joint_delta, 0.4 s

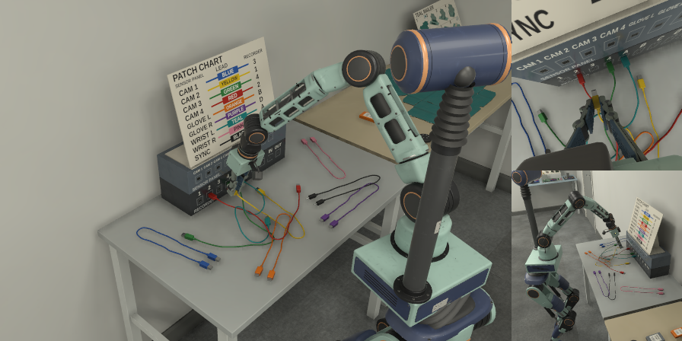R joints -3 40 32 100 -52 33 56, 580 242 103, 35 6 -94, 17 -98 0, 14. Torso joints 330. Base. Camera -663 936 1149, 70 -44 -57, -53 -85 0

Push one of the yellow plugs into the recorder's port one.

R438587514397475533484486 B500500500
